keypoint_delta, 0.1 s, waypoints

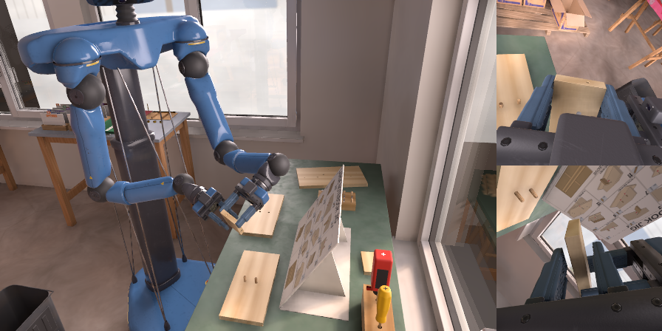R -98 677 948, 72 26 -64, 68 -48 56, 34. L -88 640 917, -69 47 -56, -71 -27 65, 60. Base. Camera 1648, -3 46 89, 100 6 0

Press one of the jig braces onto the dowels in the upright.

R501498500521487519476519480 L499500500507503493494498506 B500500500
